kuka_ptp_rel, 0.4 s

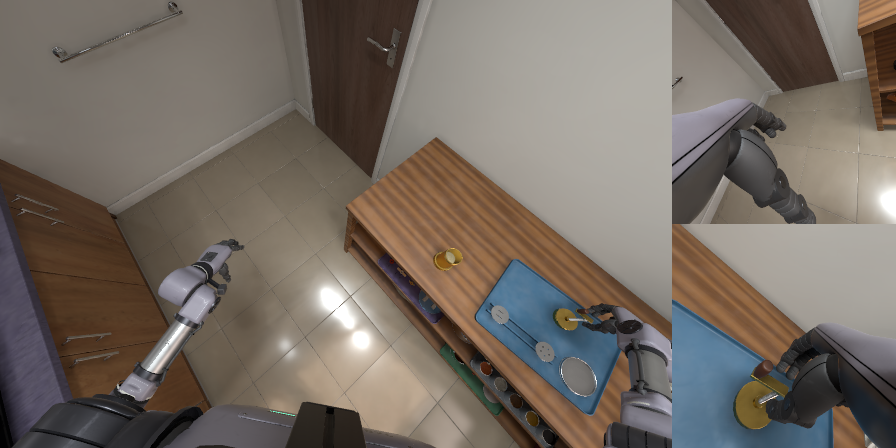R joints -1 57 46 68 -31 -4, 321 -805 105, 0 0 -100, 81 -59 0, 35, tips 15 22 124, 23 73 125, 5 72 126, -11 40 66, -27 38 59. L joints -35 33 121 13 -46 23, 315 383 117, 0 0 -100, -100 0 0, 96, tips 15 12 123, 26 -105 124, 5 -106 125, -16 -106 122, -40 -102 103. Torso joints 580. Base. Camera 215 9 888, 36 6 -93, 16 -99 0

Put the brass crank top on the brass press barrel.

R: PTP_REL {A1 2.92, A2 -1.42, A3 -3.43, A4 0.50, A5 0.07, A6 -3.74}
R: GRIP(15.7)
R: SET_thumb({thumb_x 0.5, thumb_y 9.3, thumb_z -2.5})
R: SET_index({index_x -1.0, index_y -4.7, index_z -1.0})
R: SET_middle({middle_x 0.0, middle_y -5.6, middle_z -2.0})
